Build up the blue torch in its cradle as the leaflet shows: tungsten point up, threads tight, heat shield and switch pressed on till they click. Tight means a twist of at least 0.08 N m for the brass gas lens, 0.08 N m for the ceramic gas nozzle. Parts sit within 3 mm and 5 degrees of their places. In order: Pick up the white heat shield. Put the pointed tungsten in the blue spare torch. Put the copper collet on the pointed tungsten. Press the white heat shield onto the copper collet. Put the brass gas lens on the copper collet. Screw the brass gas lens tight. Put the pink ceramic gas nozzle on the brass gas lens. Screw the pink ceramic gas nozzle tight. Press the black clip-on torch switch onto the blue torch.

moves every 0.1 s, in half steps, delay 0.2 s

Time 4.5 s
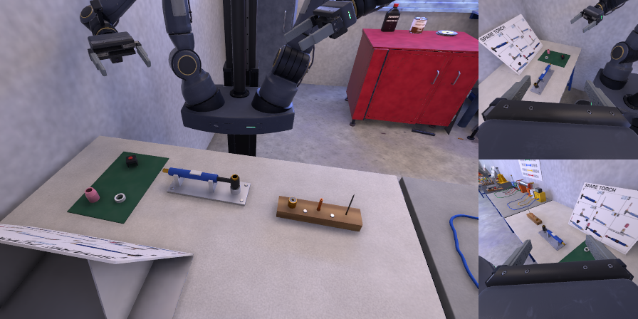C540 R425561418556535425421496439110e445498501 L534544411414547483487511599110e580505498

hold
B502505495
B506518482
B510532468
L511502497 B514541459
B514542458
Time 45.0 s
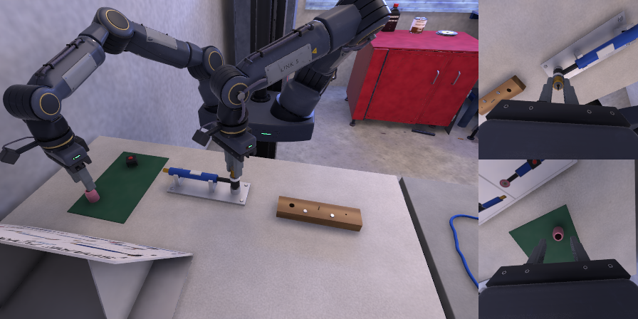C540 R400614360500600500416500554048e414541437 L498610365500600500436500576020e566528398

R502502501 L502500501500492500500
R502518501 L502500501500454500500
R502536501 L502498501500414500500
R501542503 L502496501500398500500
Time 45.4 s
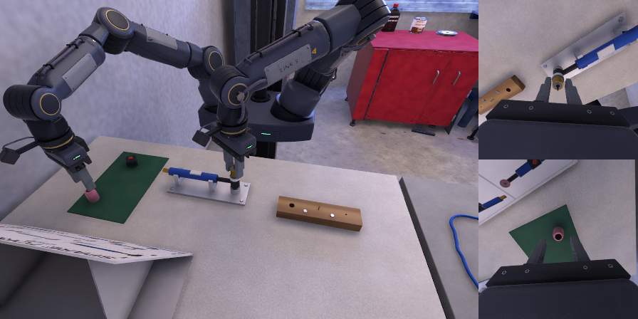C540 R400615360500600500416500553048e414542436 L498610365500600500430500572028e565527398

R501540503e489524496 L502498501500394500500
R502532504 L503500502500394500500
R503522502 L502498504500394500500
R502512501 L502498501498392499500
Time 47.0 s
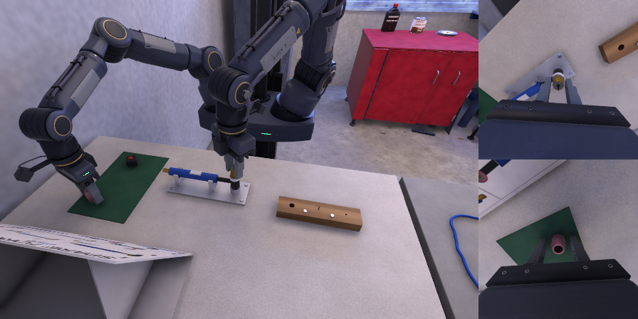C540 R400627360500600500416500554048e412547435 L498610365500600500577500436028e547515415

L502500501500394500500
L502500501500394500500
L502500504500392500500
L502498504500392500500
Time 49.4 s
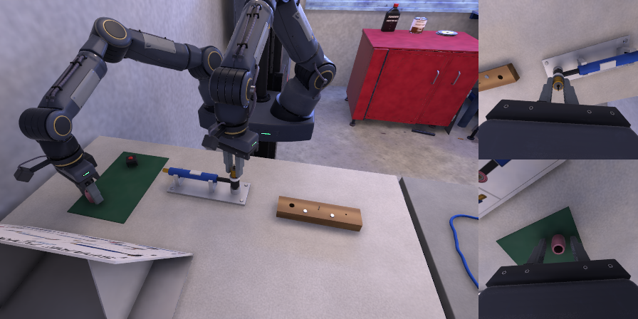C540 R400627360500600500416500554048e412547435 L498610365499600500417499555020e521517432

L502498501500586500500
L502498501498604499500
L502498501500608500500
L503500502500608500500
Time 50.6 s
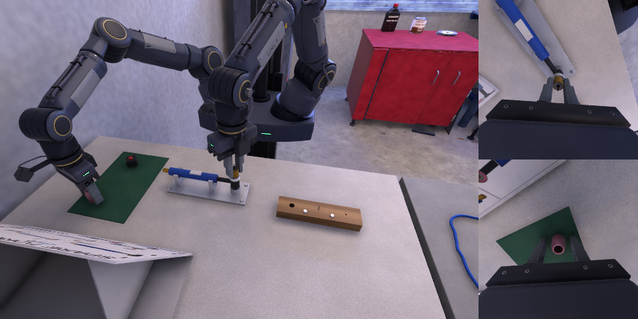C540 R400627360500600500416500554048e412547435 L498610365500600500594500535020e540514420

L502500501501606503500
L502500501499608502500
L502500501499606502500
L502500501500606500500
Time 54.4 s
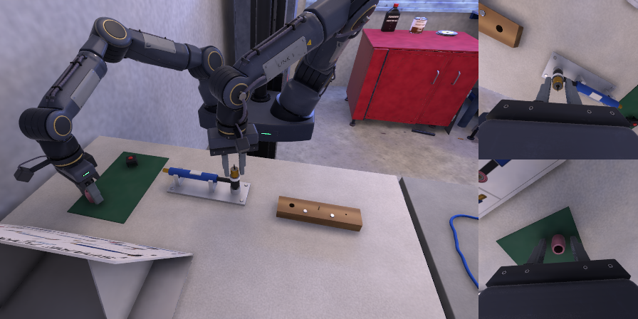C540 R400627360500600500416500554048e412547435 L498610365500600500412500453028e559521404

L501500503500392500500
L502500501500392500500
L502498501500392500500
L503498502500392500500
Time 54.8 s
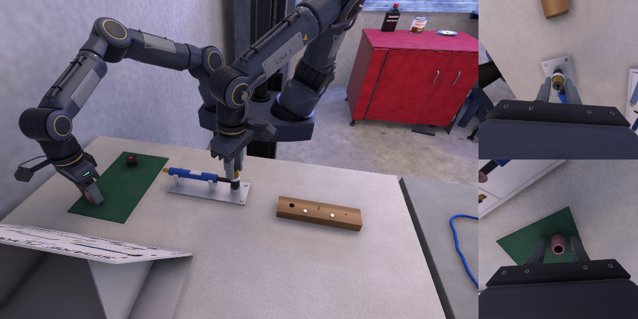C540 R400627360500600500416500554048e412547435 L498610365500600500464500407028e555519408

L503498502500392500500
L501498503500392500500
L502498501500390500500
L502498501500390500500
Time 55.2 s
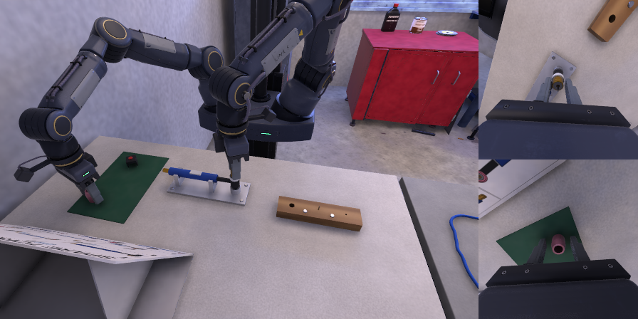C540 R400627360500600500416500554048e412547435 L498610365500600500544500410028e550516412

L502500501500394500500
L502500501500394500500
L503498502500394500500
L502498504500392500500
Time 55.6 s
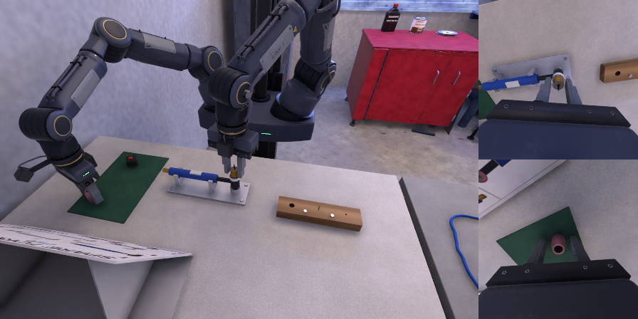C540 R400627360500600500416500554048e412547435 L498610365500600500596500472028e545515416

L502500504500392500500
L502500501500394500500
L502498501500394500500
L502498501500392500500
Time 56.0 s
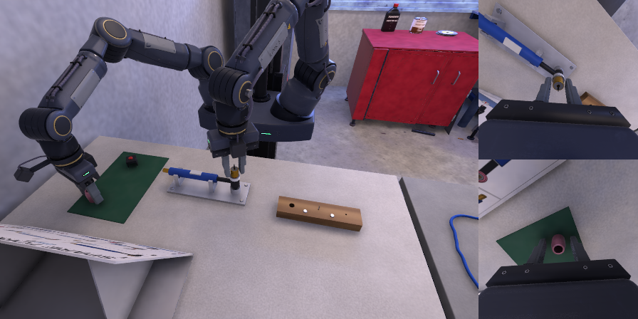C540 R400627360500600500416500554048e412547435 L498611365500600500586500551028e539514421

L503498502500392500500
L503498502500392500500
L502498501500392500500
L502500501500394500500
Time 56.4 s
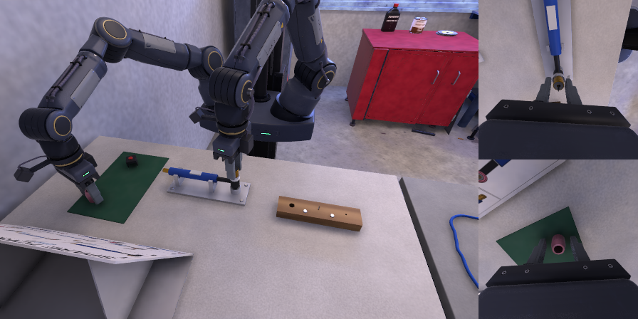C540 R400627360500600500416500554048e412547435 L498610365500600500520500598028e532514426

L502500501500392500500
L503500502500394500500
L503498502498392499500
L502498504500418500500
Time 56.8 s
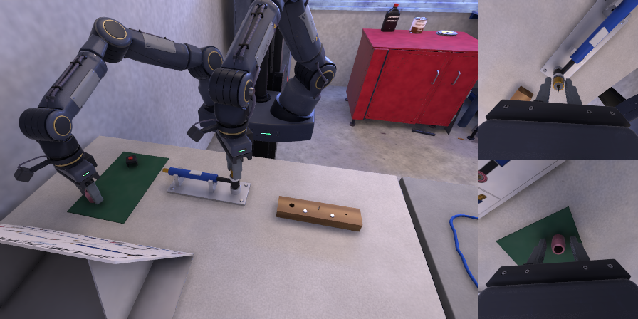C540 R400627360500600500416500554048e412547435 L498610365500600500442499581028e525516430

L502498501500462500500
hold
hold
L501498503500502500472
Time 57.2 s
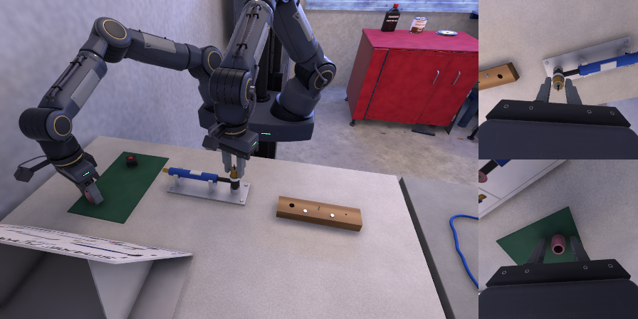C540 R400627360500600500416500554048e412547435 L498610365500600500416500554028e521517432

hold
hold
L503500502
hold
hold
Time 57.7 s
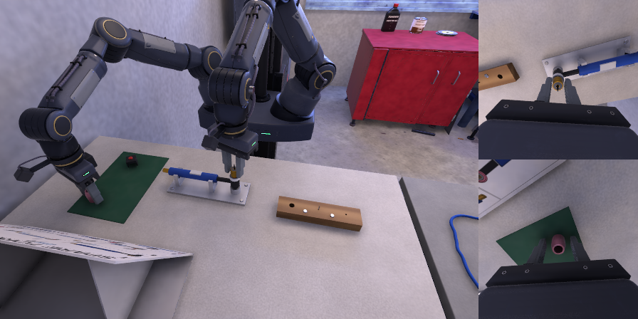C540 R400627360500600500416500554048e412547435 L497610365500600500416500555020e521517432

L503500502500524500500
L503500502500568500500
L503500502500598500500
L503500502500604500500
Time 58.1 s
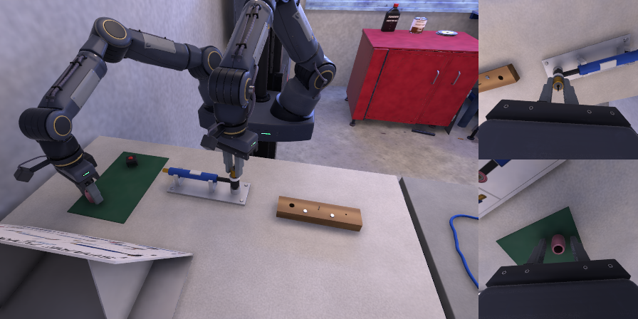C540 R400627360500600500416500554048e412547435 L497610365500600500425500567019e523516431

L503500502502608501500
L503500499502610501500
L502500501499608502500
L502500501499606502500
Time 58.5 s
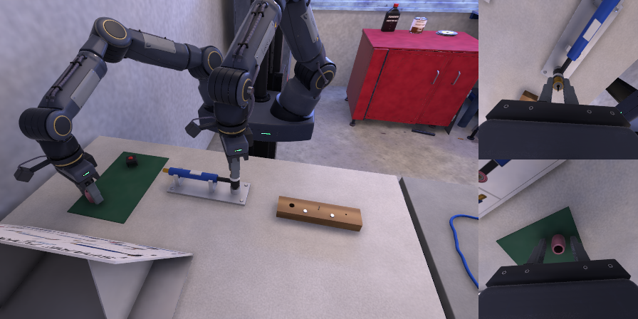C540 R400627360500600500416500554048e412547435 L498610365500600500497500600019e531515426

L502500501499606502500
L502500501502608501500
L502500501500606500500e523504481
L502500501499610502500
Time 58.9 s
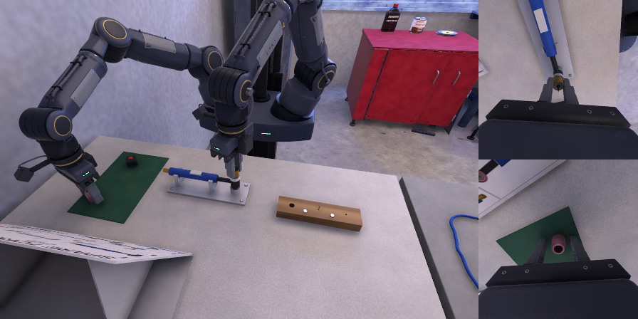C540 R400627360500600500416500554048e412547435 L498610366500600500570500571019e538514421

L502500501499606502500
L502500501500608500500
L502500501500606500500
L502500501500608500500
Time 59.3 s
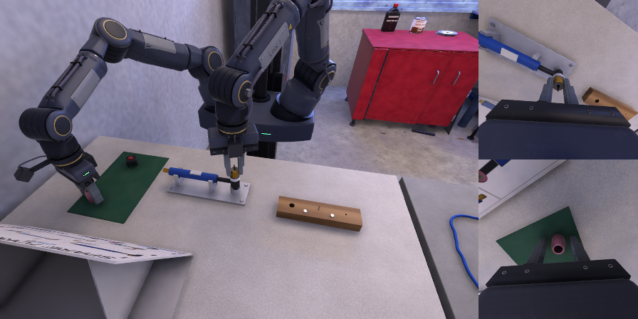C540 R400627360500600500416500553048e412547435 L498610365500600500599500486019e544514417

L502500501500608500500
L502500501500610500500
L502500501500608500500
L499500502500606500500
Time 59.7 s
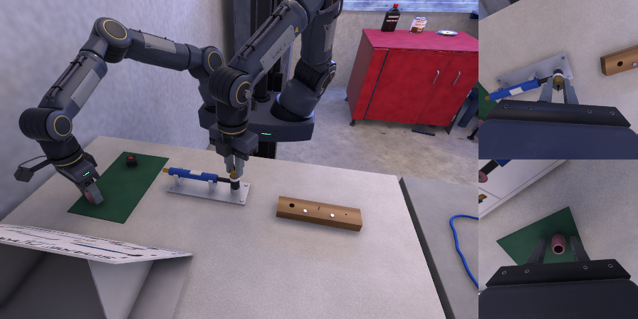C540 R400627360500600500416500554048e412547435 L498610365500600500565500424019e550516413

L499500502500608500500
L501500503499606502500
L501500503499606502500
L501500503500606500500
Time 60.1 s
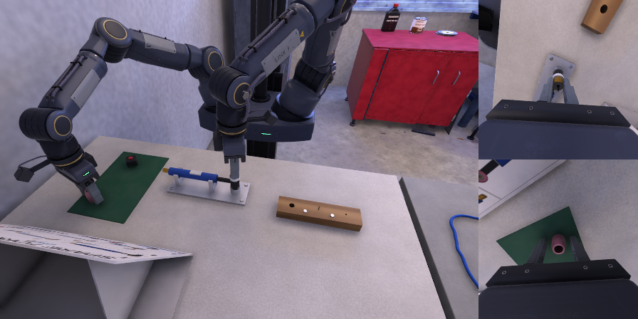C540 R400627360500600500416500553048e412547435 L498610365500600500488500401019e555518408

L502500501500606500500
L502500501500610500500
L501500503500610500500
L501500503500608500500
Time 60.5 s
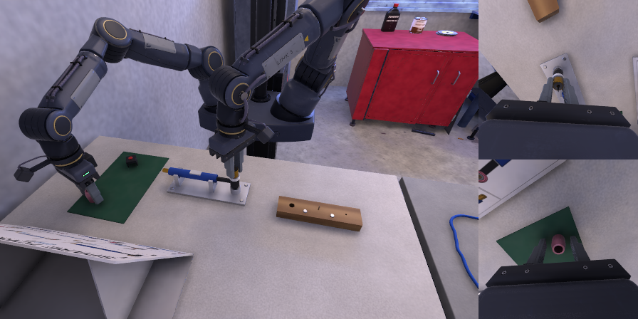C540 R400627360500600500416500554048e412547435 L498610365500600500414500450019e559521404

L502500501500608500500
L502500501500606500500
L503500502500608500500
L503500502500608500500
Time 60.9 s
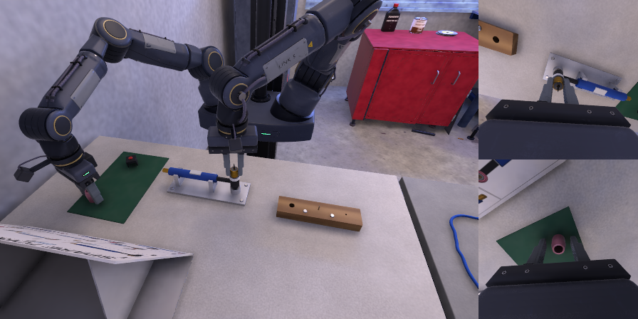C540 R400627360500600500416500554048e412547435 L498610365500600500402500519019e563525400

L503500502500584500500
L502500501500538500500
hold
hold
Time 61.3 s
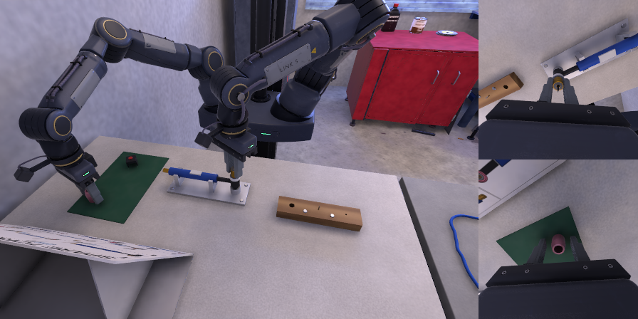C540 R400627360500600500416500554048e412547435 L498610365500600500436500576019e566528398

hold
L502500501500500500500
L502500501500500500510
L502500501500500500509
hold
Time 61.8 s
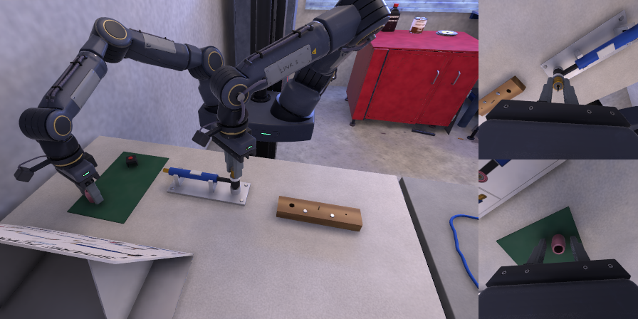C540 R400627360500600500416500554048e412547435 L498610365500600500436500577019e565528398

hold
hold
hold
L502498504500476500500
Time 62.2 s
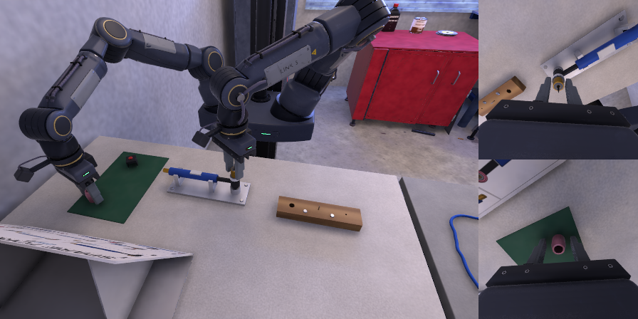C540 R400627360500600500416500554048e412547435 L498611365500600500436500577028e565528397

L501498503500434500500
L501498503500408500500
L502498501500400500500
L502498501500396500500
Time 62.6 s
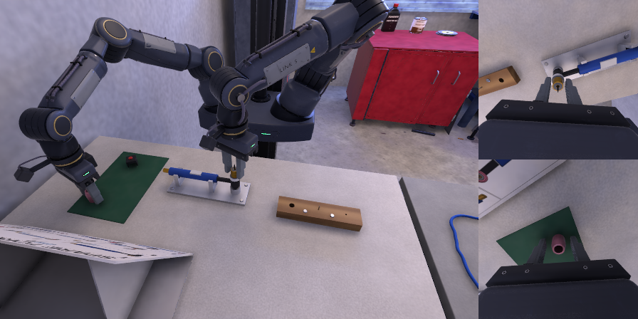C540 R400627360500600500416500554048e412547435 L498611365500600501411500545028e564526399

L503498502500398500500
L503498502498400499500
L502498501498398499500
L501498503500398500500
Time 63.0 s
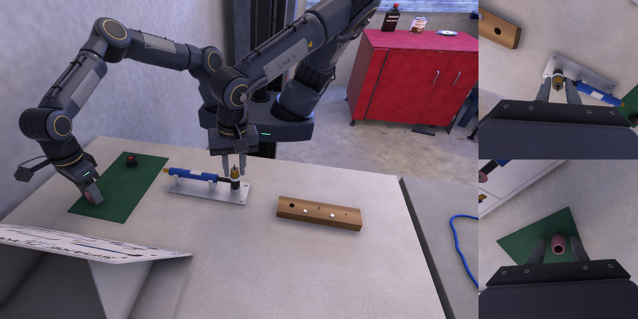C540 R400627360500600500416500554048e412547435 L498611365500600500405500468028e560522403

L502498501500398500500
L502498501500400500500
L502498501500398500500
L502500501500398500500
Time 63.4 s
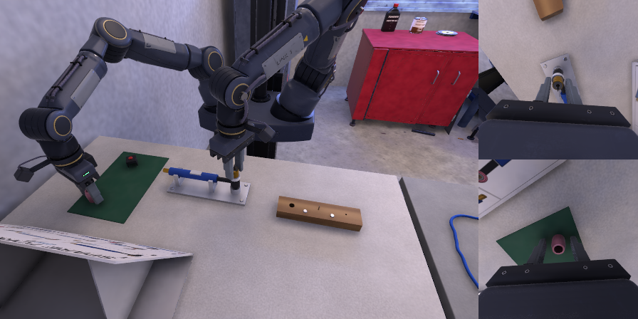C540 R400627360500600500416500554048e412547435 L498611365500600500456500410028e556519407

L502500501500398500500
L503498502500398500500
L503498502500396500500
L501498503500398500500
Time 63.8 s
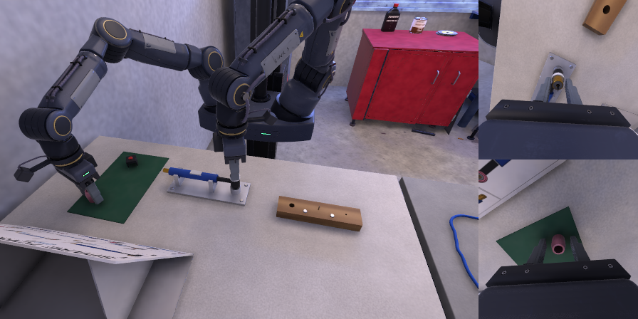C540 R400627360500600500416500554048e412547435 L498611365500600500532500405028e551517411

L501498503500396500500
L502498501500400500500
L503500502500400500500
L503500502500398500500
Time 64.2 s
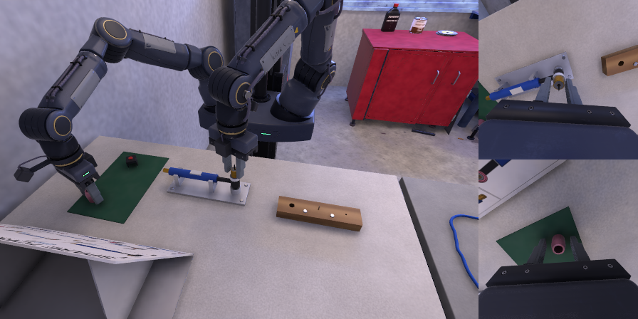C540 R400627360500600500416500554048e412547435 L498610365500600500589500455028e546515415

L502498501500398500500
L502498501500400500500
L502500501500396500500
L503500502500398500500
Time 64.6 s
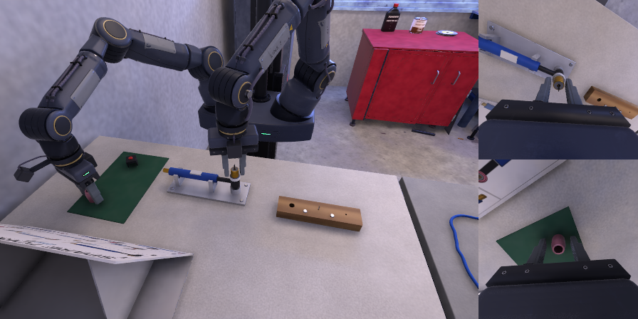C540 R400627360500600500416500554048e412547435 L498610365500600500595500532028e541514419

L503498502500396500500
L503498502500400500500
L502498501500398500500
L502498501500398500500
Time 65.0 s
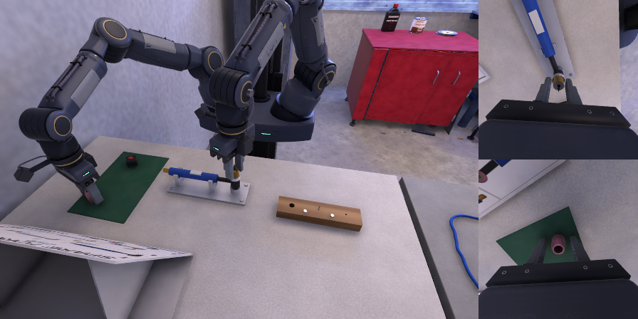C540 R400627360500600500416500554048e412547435 L498611365500600500545500589028e535514424

L501500503500400500500
L501500503500422500500
L503498502500462500500
hold
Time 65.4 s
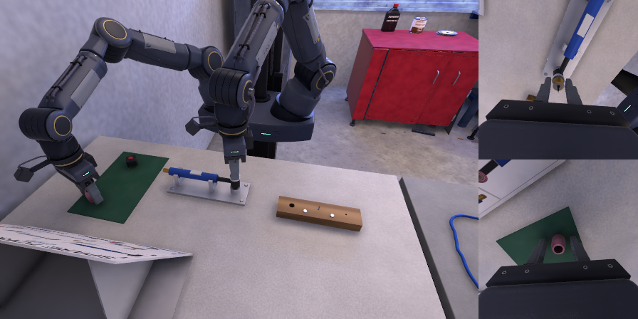C540 R400627360500600500416500554048e412547435 L497611365500600501476499597028e528515428

hold
L502498501498500499472
hold
hold
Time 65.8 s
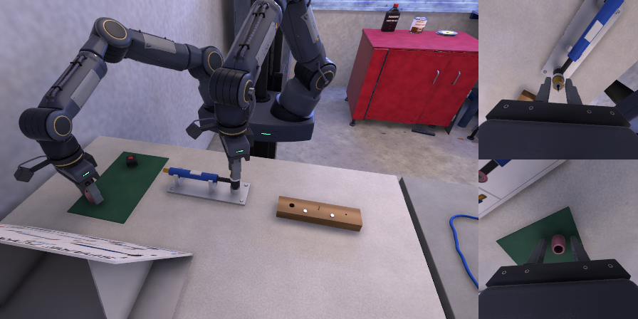C540 R400627360500600500416500554048e412547435 L498610365500600500472500596028e528515428

hold
hold
hold
hold
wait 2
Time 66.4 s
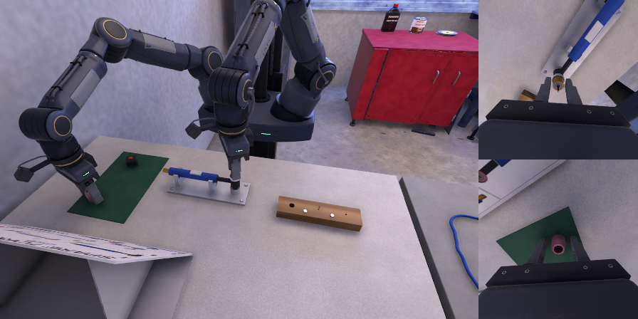C540 R400627360500600500416500554048e412547435 L498610365500600500472500596020e528515428

hold
L502500501500524500500
L502500501500566500500
L503500502502592501500
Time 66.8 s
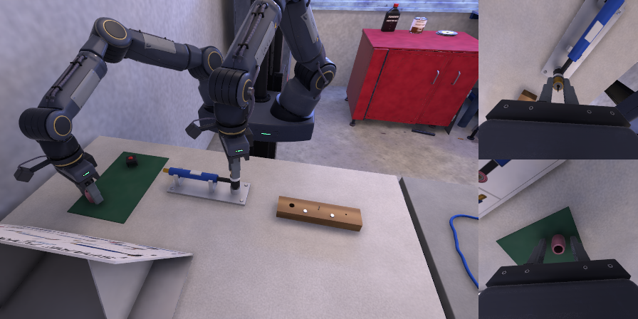C540 R400627360500600500416500554048e412547435 L498610365500600500479500598020e528515428

L503500502502600501500
L503500502500604500500
L503500502499602502500
L502500501499600502500
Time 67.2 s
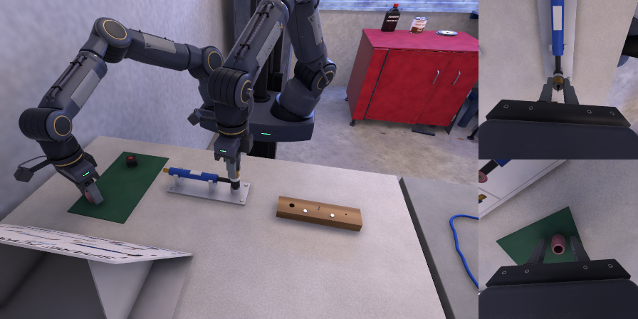C540 R400627360500600500416500554048e412547435 L498610365500600500551500586020e535514423

L502500501500602500500e520504481
L502500501500604500500
L502500501500600500500
L502500501500604500500
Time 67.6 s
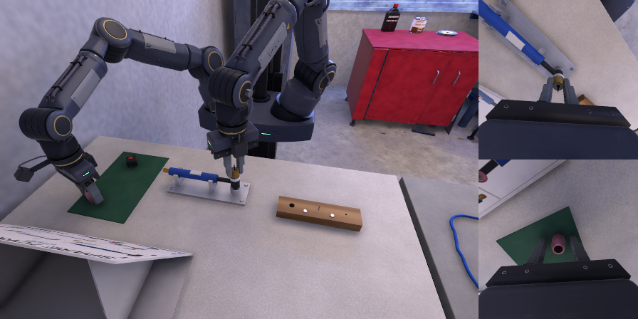C540 R400627360500600500416500554048e412547435 L498611366500600500597500526020e541514420

L502500501500600500500
L502500501500602500500
L502500501500604500500
L502500501500602500500
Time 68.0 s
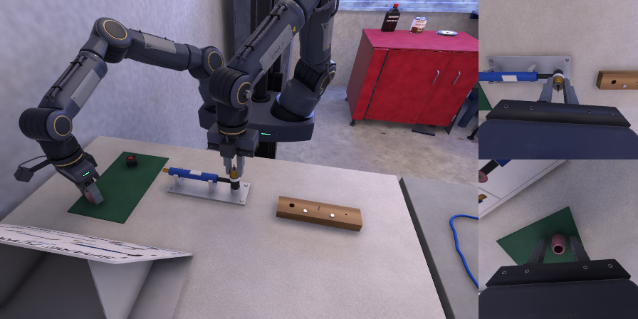C540 R400627360500600500416500554048e412547435 L498611365500600500586500450020e547515415

L500500500500602500500
L499500502499602502500
L499500502499602502500
L499500502497602501500
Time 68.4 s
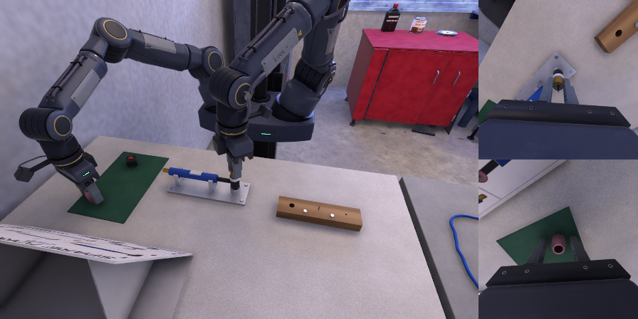C540 R400627360500600500416500553048e412547435 L498611365500600501526501403020e552517411

L499500502499602502500
L499500502500602500500
L501500503500604500500
L501500503499604502500
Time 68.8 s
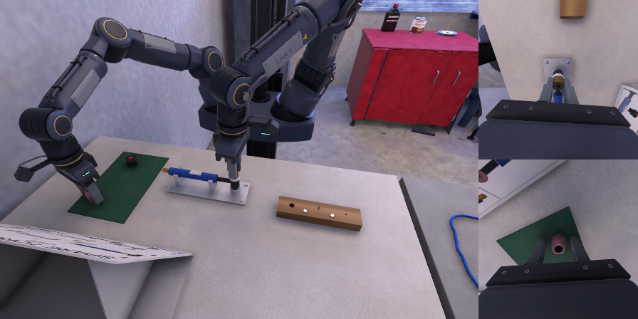C540 R400627360500600500416500554048e412547435 L498611365500600500450501413020e556520407

L501500503499602502500
L501500503500602500500
L501500503500602500500
L502500501502602501500
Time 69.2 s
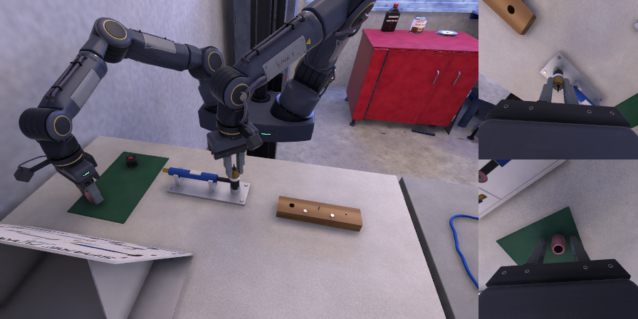C540 R400627360500600500416500554048e412547435 L498611365500600500403500474020e560523403

L502500501500604500500
L503500502500604500500
L502500504500604500500
L503500502500580500500
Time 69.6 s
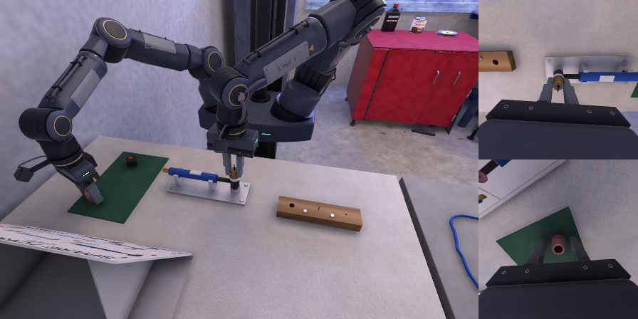C540 R400627360500600500416500554048e412547435 L498611365500600500418500557020e564526399

L501500503501540503500
hold
L501500503500502500500
hold
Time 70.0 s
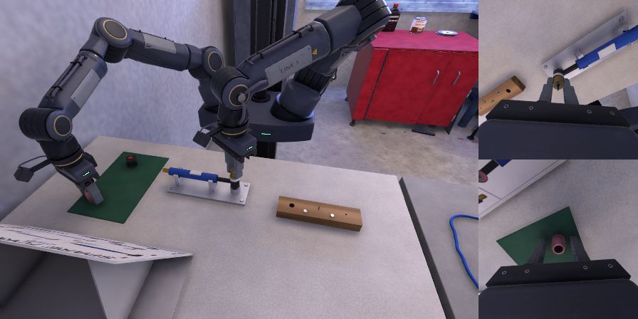C540 R400627360500600500416500554048e412547435 L498611365500600500436500577020e566528398

R501498503500500500460 L501500503500500500520
R501498503500500500460
R502498501500500500460
hold
R503498502500500500460
hold
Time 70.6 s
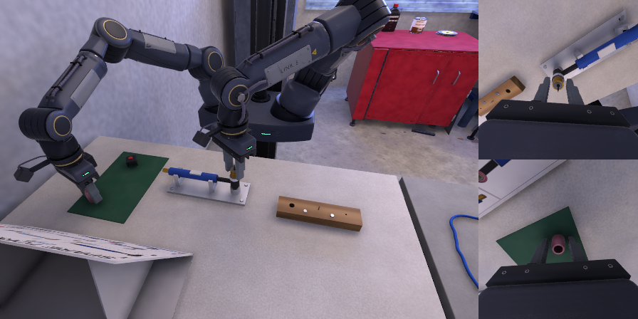C540 R400627360500600500416500553027e412547435 L498611365500600500436500577040e566528398

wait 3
L502498501
hold
hold
R502474501 L502462501
R502452501 L504430500
